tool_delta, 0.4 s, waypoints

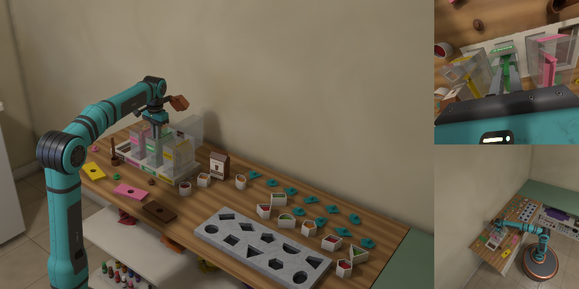R -239 943 1702, 0 100 0, -78 0 62, 13. Base. Camera 1103, 1 50 87, 100 -2 0

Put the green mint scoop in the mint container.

R500500518500500500496 B500500500
